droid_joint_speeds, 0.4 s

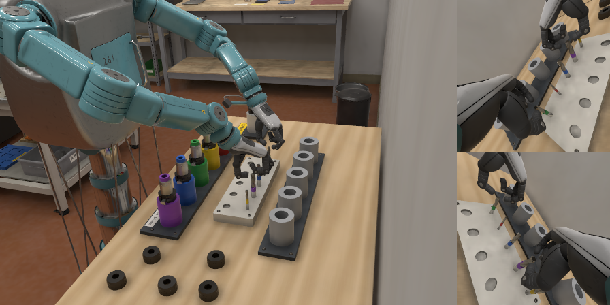R joints 74 22 -109 81 37 -38 64, 516 -57 89, 1 0 -100, 89 46 1, 15, tips 17 26 106, 17 68 108, 6 44 74. L joints 55 34 -80 85 39 -44 36, 515 127 87, 0 -1 -100, -89 46 0, 12, tips 17 -28 107, 17 -66 108, 6 -43 74. Torso joints 477. Base. Camera 805 -1008 702, -31 83 -47, 95 32 -6

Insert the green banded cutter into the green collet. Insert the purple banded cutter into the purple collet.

[-0.04, -0.02, 0.00, -0.05, -0.03, 0.03, 0.00, 0.85, 0.000, 0.000, 0.000, 0.000, 0.000, 0.000, 0.000, 0.000, 0.000, -0.05, -0.05, 0.00, -0.11, -0.04, 0.06, 0.00, 0.88, 0.000, 0.000, 0.000, 0.000, 0.000, 0.000, 0.000, 0.000, 0.000, 0.000, 0.000, 0.000, 0.000]
